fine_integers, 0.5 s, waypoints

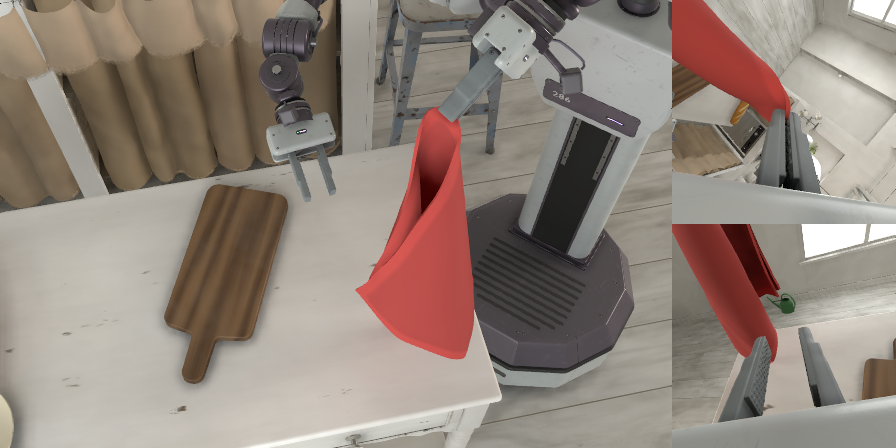R 554 -300 1028, 59 76 -26, 79 -62 0, 32. L 603 -83 1429, 75 -27 -60, 62 -1 78, 2. Camera 1166 153 2175, -43 -30 -85, -55 83 -1
55365,-29975,102805,-19267,-9412,-14759,3246,60251,-8290,142893,17188,14915,5519,227

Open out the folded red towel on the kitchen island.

55363,-29967,102809,-19267,-9411,-14758,3246,60239,-8286,142927,17156,14923,5515,0
